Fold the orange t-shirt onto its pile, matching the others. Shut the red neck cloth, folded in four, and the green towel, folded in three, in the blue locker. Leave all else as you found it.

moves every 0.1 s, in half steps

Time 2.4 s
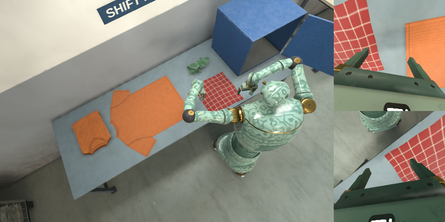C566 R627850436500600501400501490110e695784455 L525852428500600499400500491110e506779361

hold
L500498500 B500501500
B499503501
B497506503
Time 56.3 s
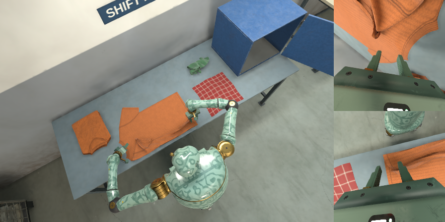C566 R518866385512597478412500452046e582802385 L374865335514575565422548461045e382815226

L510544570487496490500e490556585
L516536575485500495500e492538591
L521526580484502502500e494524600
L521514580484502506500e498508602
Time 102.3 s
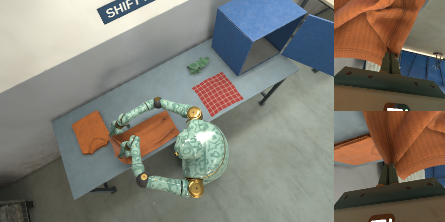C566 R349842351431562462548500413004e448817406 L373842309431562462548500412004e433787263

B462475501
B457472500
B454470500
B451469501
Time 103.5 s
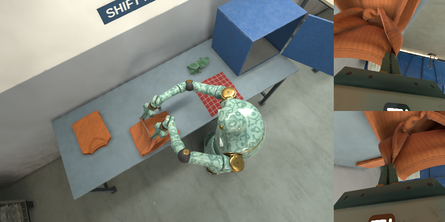C566 R413842386432562462549500413004e511817441 L437842344431562462549500413004e496787298

B463477500
B470480500
B475483500
B481488500
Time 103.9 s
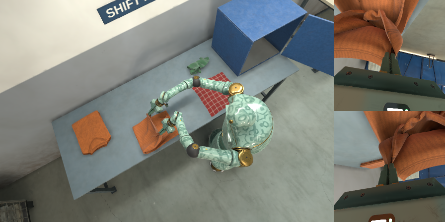C566 R425842393432562462549500413004e525817449 L449842351431562462549500413004e510787306

L499500497 B487492501
hold
hold
hold
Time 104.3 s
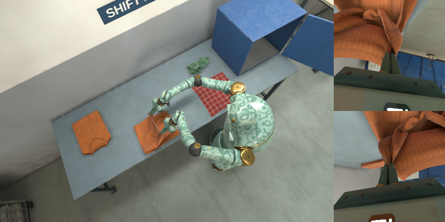C566 R428842394432562462549500413004e528817450 L452842351432562462549500413004e514787307

hold
hold
hold
hold
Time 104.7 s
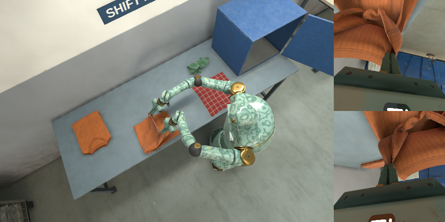C566 R428842394432562462549500413004e528817450 L452842351432562462549500413004e514787307

hold
hold
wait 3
Le492534490
Le486570478
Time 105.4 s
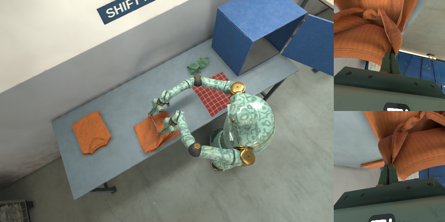C566 R428842394432562462549500413004e528817450 L452842352432562462549500413004e513789306

Le488584479
L500500496e495584487
L500500496e501586494
Le505588502
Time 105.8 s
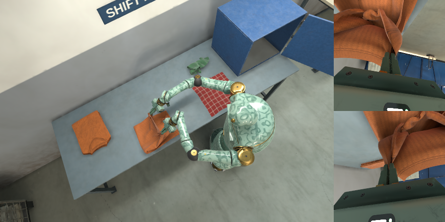C566 R428842394432562462549500413004e528817450 L452842352432563462548500413004e512807303

Le510588511
L499500497497500501500e518584519
Le522578523
L501500498e526572529
